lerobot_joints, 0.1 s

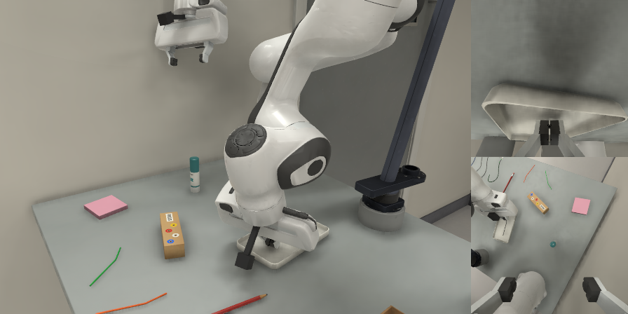R joints -51 -71 23 167 46 88 102, 317 -381 344, 25 34 -91, 52 -84 -17, 80. L joints 49 26 6 138 51 29 37, 292 -25 22, -37 -21 -91, 50 -86 0, 2. Camera 689 528 476, -45 -81 -37, -87 49 1
{"right_j1.pos": -51.2, "right_j2.pos": -71.2, "right_j3.pos": 22.7, "right_j4.pos": 166.9, "right_j5.pos": 46.1, "right_j6.pos": 87.8, "right_j7.pos": 102.0, "right_grip.pos": 100, "left_j1.pos": 48.9, "left_j2.pos": 25.6, "left_j3.pos": 6.5, "left_j4.pos": 138.1, "left_j5.pos": 51.3, "left_j6.pos": 28.8, "left_j7.pos": 36.9, "left_grip.pos": 2}

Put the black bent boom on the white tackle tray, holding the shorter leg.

{"right_j1.pos": -51.2, "right_j2.pos": -71.2, "right_j3.pos": 22.7, "right_j4.pos": 166.9, "right_j5.pos": 46.1, "right_j6.pos": 87.8, "right_j7.pos": 102.0, "right_grip.pos": 100, "left_j1.pos": 48.9, "left_j2.pos": 25.5, "left_j3.pos": 6.5, "left_j4.pos": 138.1, "left_j5.pos": 51.3, "left_j6.pos": 28.8, "left_j7.pos": 36.9, "left_grip.pos": 27}
